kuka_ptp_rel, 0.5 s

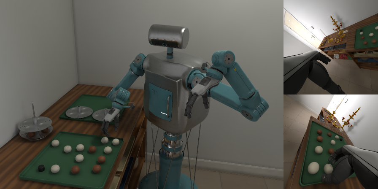R joints 37 27 -53 128 11 -97 56, 425 -89 78, 0 4 -100, 100 9 0, 45, tips 15 17 124, 22 77 125, 4 77 125. L joints 23 81 38 119 91 -107 25, 358 440 402, 0 0 -100, -100 0 0, 96, tips 15 12 123, 21 -106 124, 4 -106 125. Torso joints 281. Base. Camera 1117 1003 841, -59 -71 -38, -77 63 2

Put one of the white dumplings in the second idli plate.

R: PTP_REL {A1 0.54, A2 -3.37, A3 -4.43, A4 0.03, A5 -2.92, A6 -1.93, A7 -1.49}
R: GRIP(45.4)
